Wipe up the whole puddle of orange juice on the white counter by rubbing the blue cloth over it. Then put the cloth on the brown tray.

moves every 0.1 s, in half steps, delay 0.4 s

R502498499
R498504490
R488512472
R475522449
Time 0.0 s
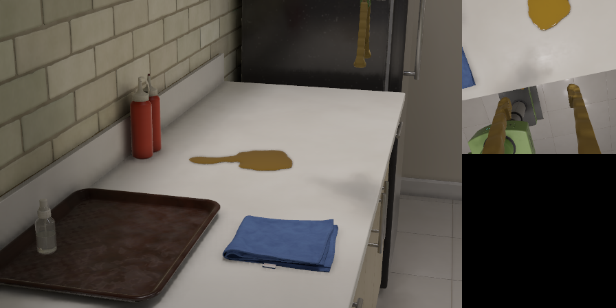C519 R576595691500600500527500596096e662515575

R465534432
R460538421
R458538419498498501500
R457538420
R456538419
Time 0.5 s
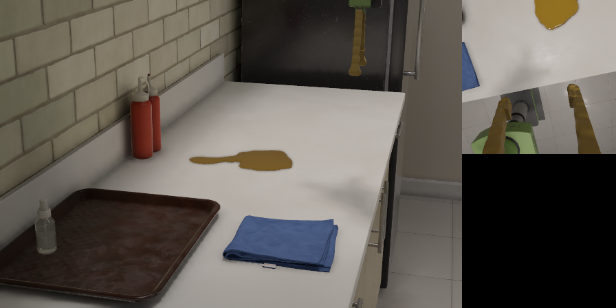C519 R572599682501600500527500596096e664515574

R456538419500498503500
R456538419
R457538418
R457538420
R457538420
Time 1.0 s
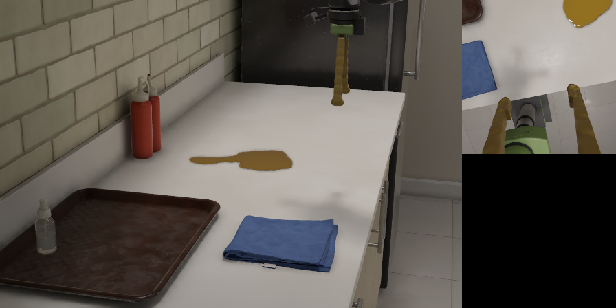C519 R559610660501600501526499596096e668516571

R456540419
R456540419497498502500
R457540420
R457542420
R458546422
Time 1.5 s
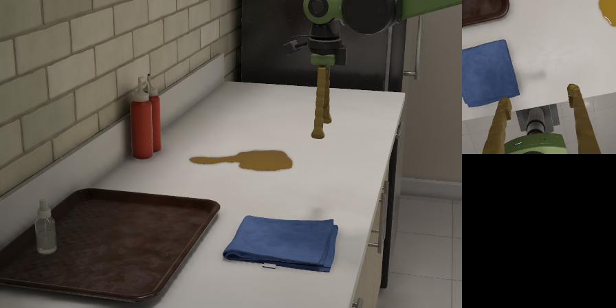C519 R547622638501600501526499597096e670516573

R460554428
R462562431498498501500
R465566436
R466572441
R472570449
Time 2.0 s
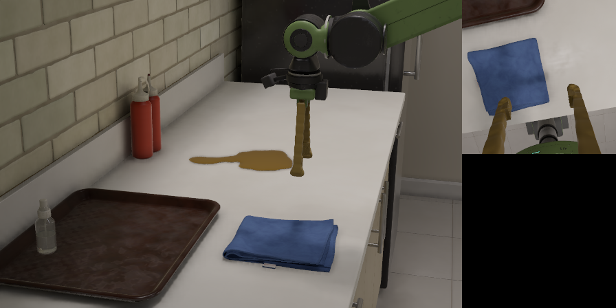C519 R535635617501600501525499597096e663515577

R479564459
R488550472
R490536482
R495518489
hold
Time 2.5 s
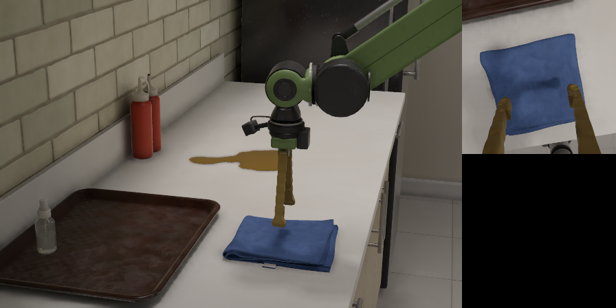C519 R526654601500600501524499597096e647516580

R502498499
hold
hold
hold
hold
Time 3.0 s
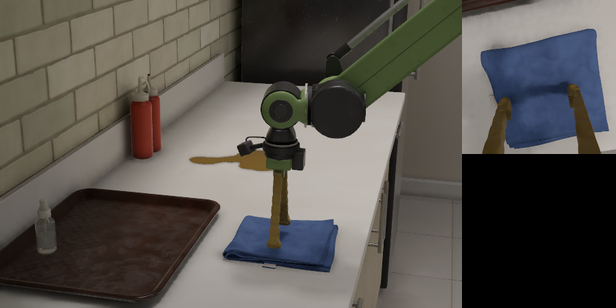C519 R524661597500600501524499597096e639517581

R503494498
hold
hold
hold
R503498500
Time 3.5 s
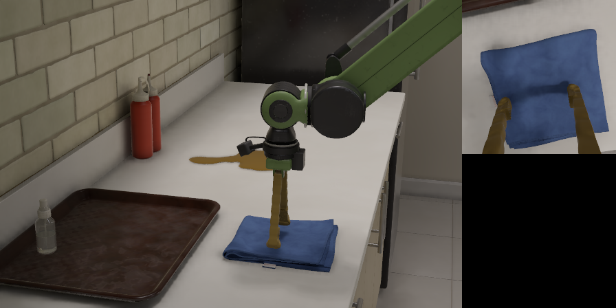C519 R524662597500600500524500597096e639517581

R503502500
R502508499
R502508499
R502508499
R503508500
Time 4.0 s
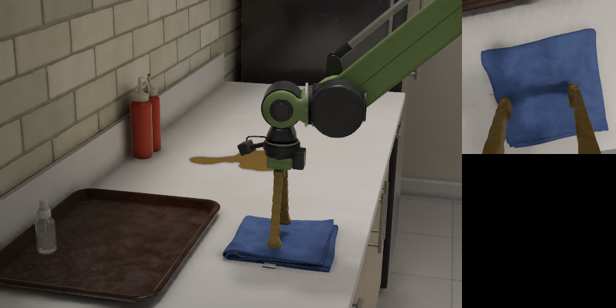C519 R524661597500600500524500597096e639517581

R502510499
R502508499
R502508499
R502498499
hold
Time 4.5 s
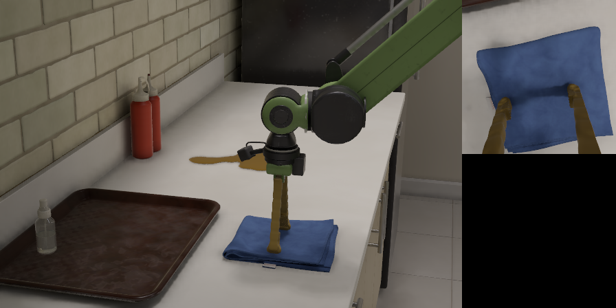C519 R524665597500600500524500597096e636517581

R503500500
hold
hold
hold
R502498499500500500490
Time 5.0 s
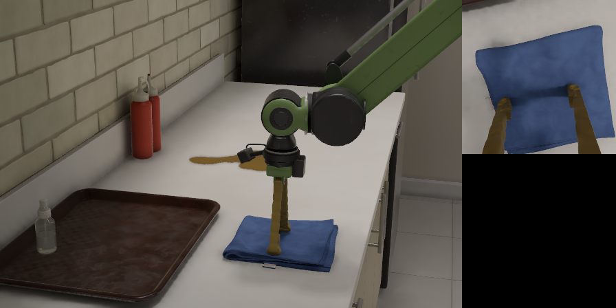C519 R524665597500600500524500597096e636517581

R501500502500500500490
R501502502500500500490
R501500502
R502500503
R502502503
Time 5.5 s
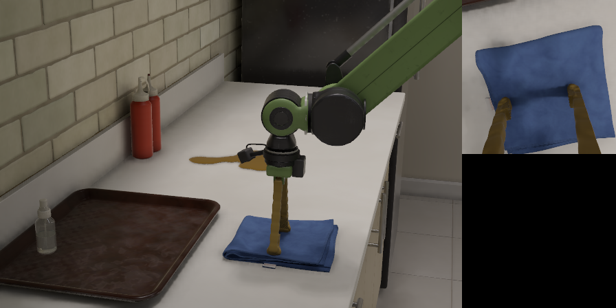C519 R524665597500600500524500597096e636517581

R502502503503500500490
R500504503503500500490
R501504502500500500490
R501504504502500499490
R501502504502500499490
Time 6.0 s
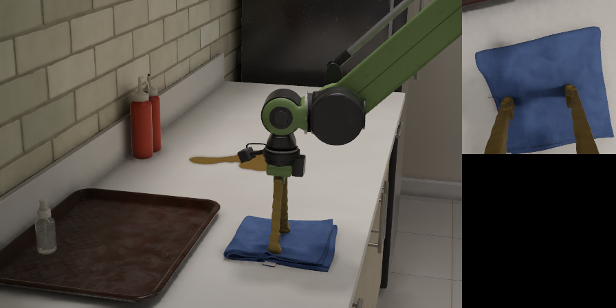C519 R524665598500600499524501597085e636517581

R501504502502500499490
R502504503503500500490
R501502502503500500490
R502504503502500499490
R501504504502500499490
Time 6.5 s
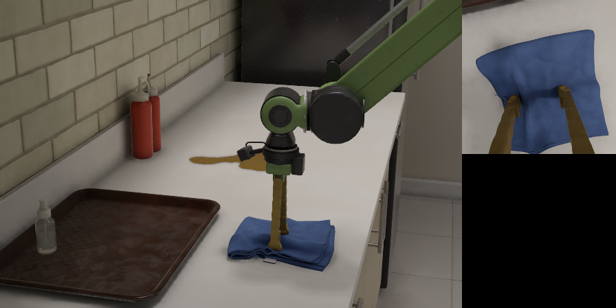C519 R524665598500600499524501597064e636517581

R500502503501500502490
R501502502501500502490
R502504503502500499490
R502504503502500499490
R501502502502500499490
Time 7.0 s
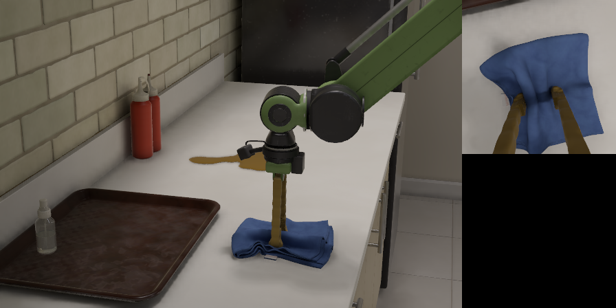C519 R524664599500600499524501597042e636517581

R501502502502500499490
R501504502501500502490
R502502499501500502490
R502502499500500500492
R502504499500500500492
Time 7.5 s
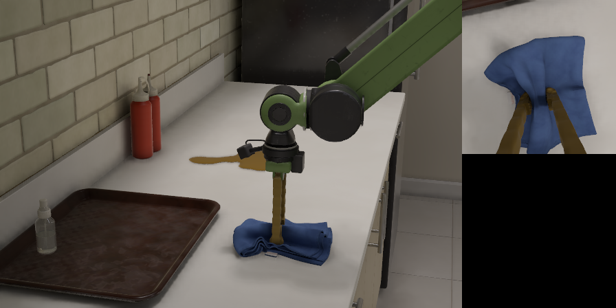C519 R524664600500600500524500597021e636517582

R502504499500500500493
R502504499502500499493
R502498499500500500500
R503484500
R502466503
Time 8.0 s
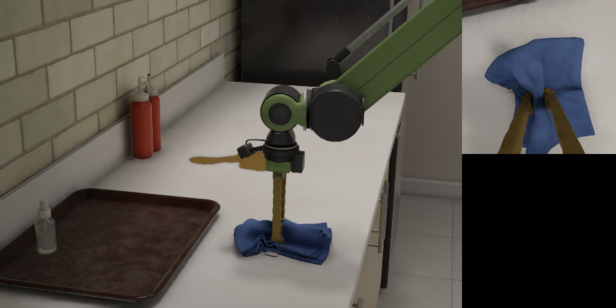C519 R524664600500600500524500597014e637517582

R504436509
R504408519
R506404537
R509412555
R511430575
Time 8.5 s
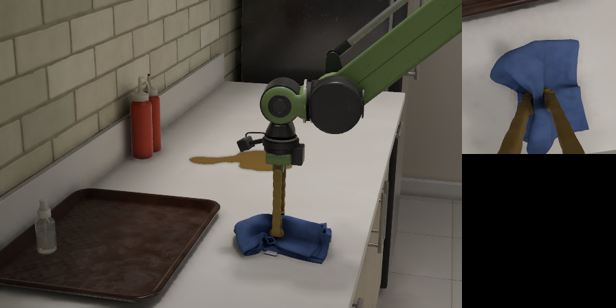C519 R524659601500600500524500597013e639517581

R512450591503500500500
R512472601
R514488605
R514496607
R514498607
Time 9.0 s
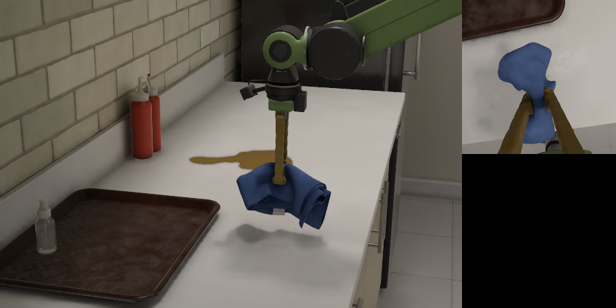C519 R525637615500600499524501597013e652515580

R514498607
R515498609
R515498609
R514498607
R514498607
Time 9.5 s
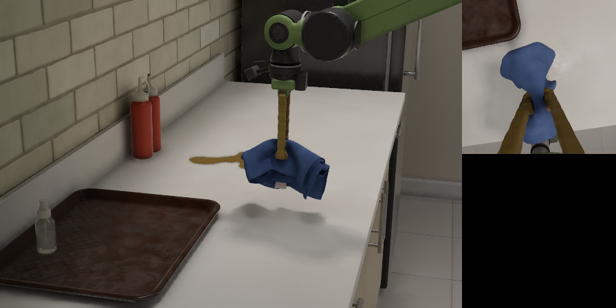C519 R528634644499600499524501597013e649516583

R514498607
R516502606
R516506606
R514518605
R514536597
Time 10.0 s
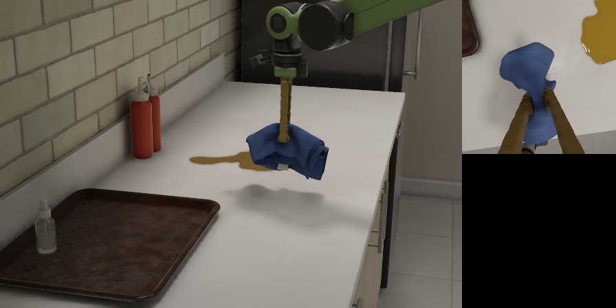C519 R531634674499600499524501597013e640518592

R511558582
R510574566
R508578546
R505572528502500499500
R503556515
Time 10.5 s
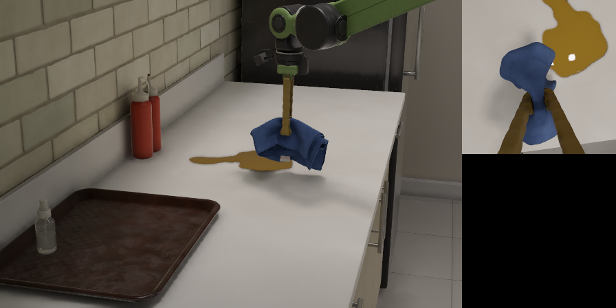C519 R535640701499600499524501597013e631522607

R504538509
R503520505
hold
R502500499
hold
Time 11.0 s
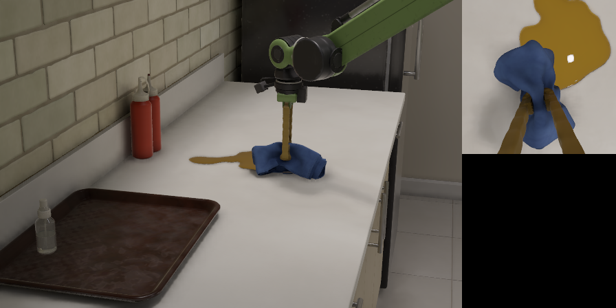C519 R536660711500600500524500597013e623528619

hold
R500502522
R497504551
R494504565
R494502558
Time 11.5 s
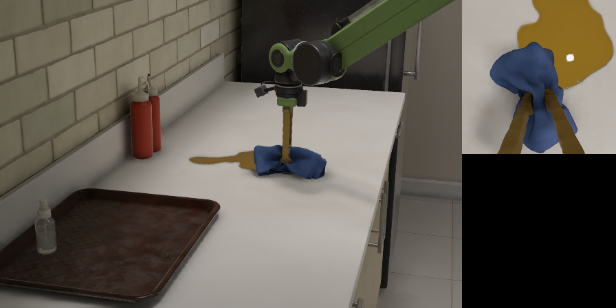C519 R536661711500600500524500597013e622529620

R497504551
R499506547
R496504544
R496504544
R498506543
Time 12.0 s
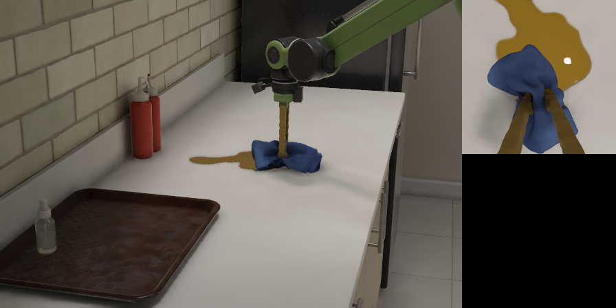C519 R534662724500600499524501597013e618533627

R499506540
R497506541
R497506541
R496506547
R492506552
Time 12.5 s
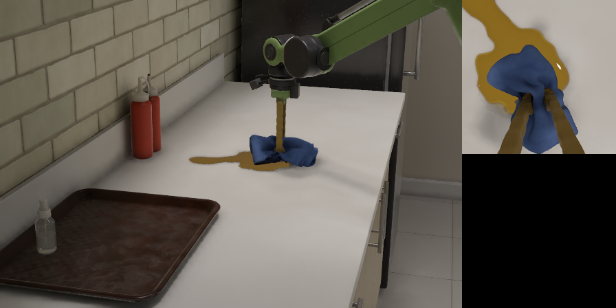C519 R533662735500600499524501597013e615538634

R474508547
R452506533
R446508506
R460506477
R478506462
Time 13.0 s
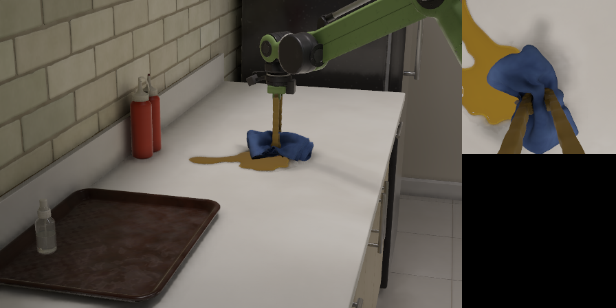C519 R531662747500600499524501597013e613544642

R494506460
R505506462
R508506463
R508506463
R508506463
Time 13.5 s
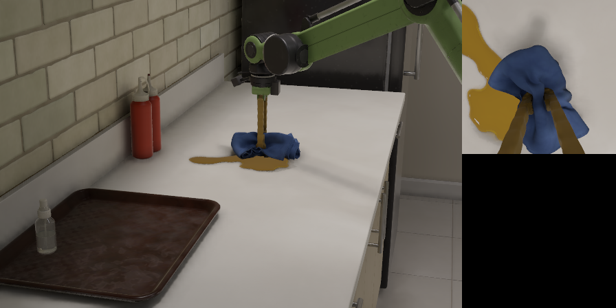C519 R521662745500600501524499597013e607547643

R509506460
R510506459
R512506458
R510506459
R510506459
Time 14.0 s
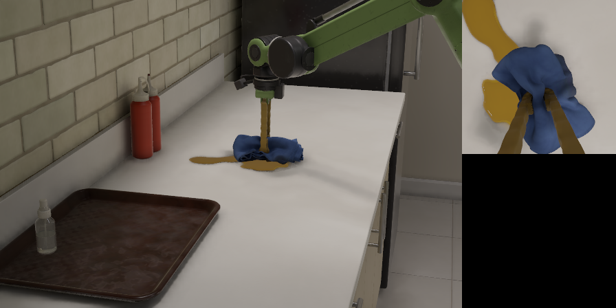C519 R523663735500600501524499597013e610542637

R510506459
R510506459
R510506459
R510506454
R509506450
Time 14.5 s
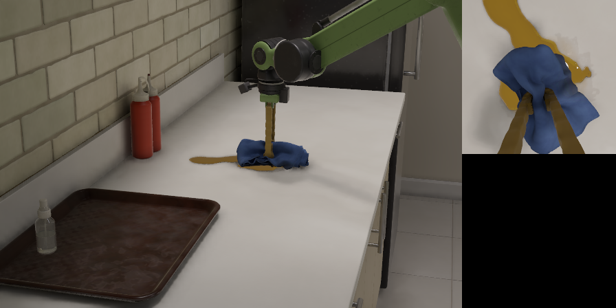C519 R526663725500600501524499597013e613537630

R487506450
R460506457
R447506483
R449506514
R463506531
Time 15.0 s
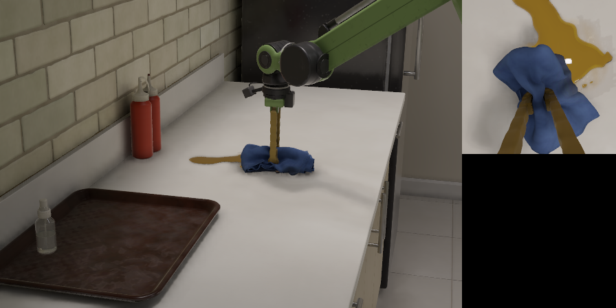C519 R528663714500600501524499597013e617532624

R479506536
R489508540
R490506538
R492506537
R492508537
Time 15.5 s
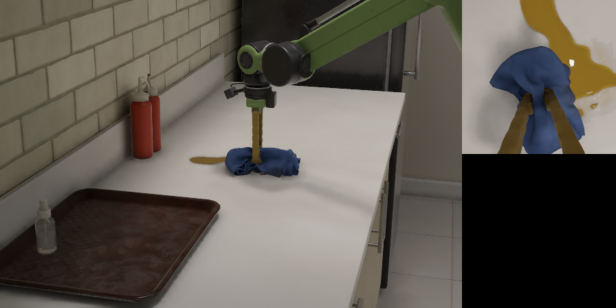C519 R517663714501600499524500597013e611536626

R492508537
R493506539
R493508539
R491508540
R491508540
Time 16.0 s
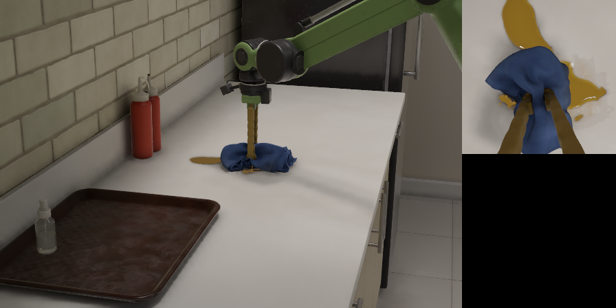C519 R514663724500600499524501597013e607540631

R491508540
R491508543
R489508544
R477508540
R462508529
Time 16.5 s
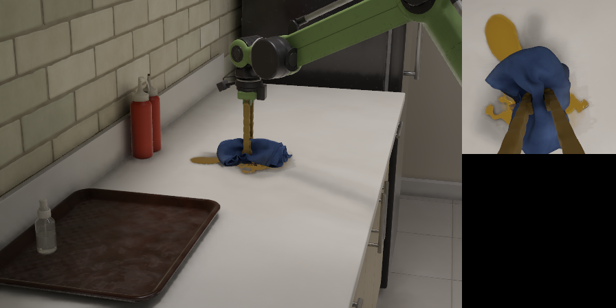C519 R512663734500600499524501597013e604545637

R453508499
R455508463
R470508443
R489508439
R505506441
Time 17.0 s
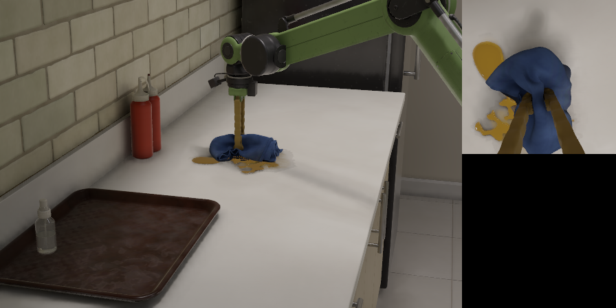C519 R505663743501600499524500597013e600553644

R511508439
R515506434
R515506426
R494506446
R464506479
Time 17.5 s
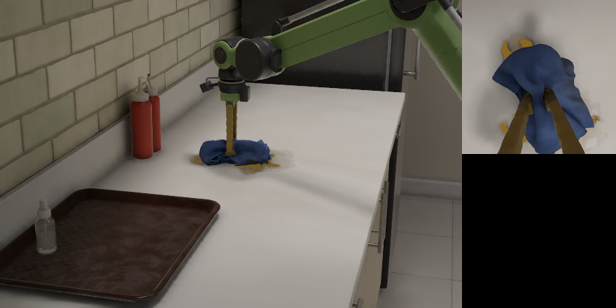C519 R501663729500600501524499597013e599548637

R446508513
R442506536
R453508548
R467508547
R480506545
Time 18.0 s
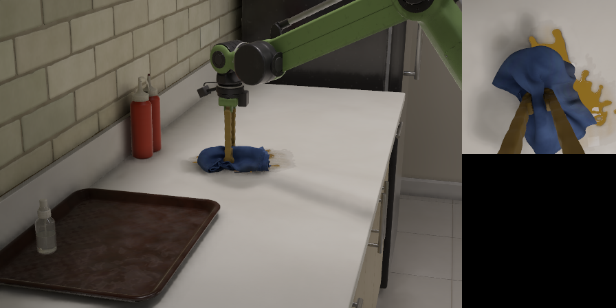C519 R498663718501600500524500597013e600544630

R486508544
R485508545
R482508547
R473508528
R465508502
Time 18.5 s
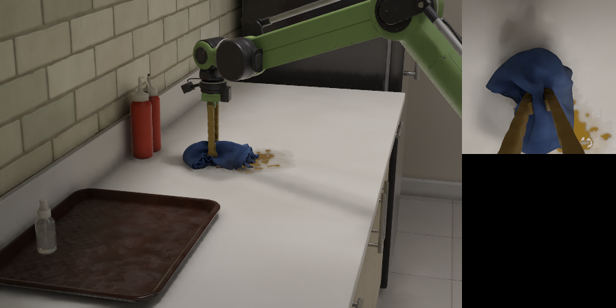C519 R489663729501600499524501597013e592554638

R466508480
R475508468
R484508460
R489508456
R493508449
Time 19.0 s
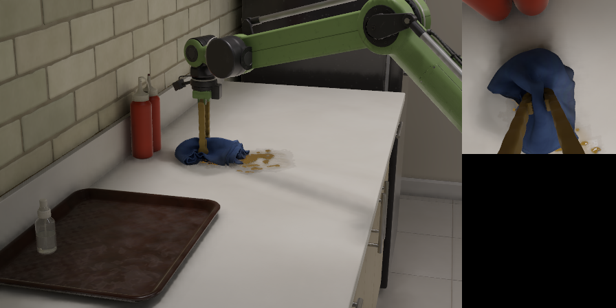C519 R482663735501600500524500597013e587562643

R497508439
R497506451
hold
R498508494
hold
